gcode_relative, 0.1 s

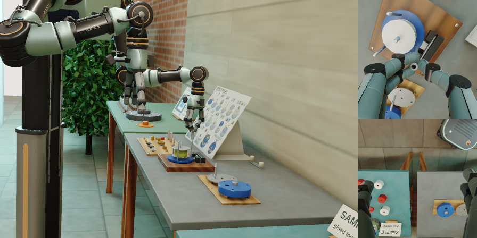R 383 -369 349, 3 0 -100, -50 87 -1, 126, tips 0 -75 146, 12 74 147, -12 74 147. L 433 305 163, -2 -6 -100, 61 79 -6, 0, tips 0 8 145, 12 -8 146, -12 -11 146. Base. Camera 737 -1466 519, -20 96 -18, 97 22 7

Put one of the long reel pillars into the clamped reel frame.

T2 G91 G1 X-0.6 Y0.3 Z-12.5 A0.0 B0.0 C0.0 S0.0
